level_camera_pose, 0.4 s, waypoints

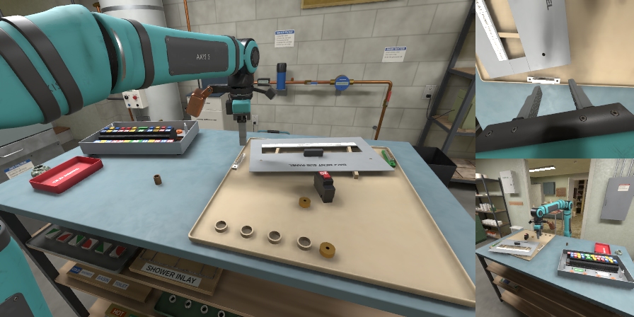R 1 268 613, -1 100 0, -3 0 -100, 53. Base. Camera 1268, -3 49 87, 100 6 0
R500567403499600500497500400053 B500500500

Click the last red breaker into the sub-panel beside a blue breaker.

R534567379500600500501500400053
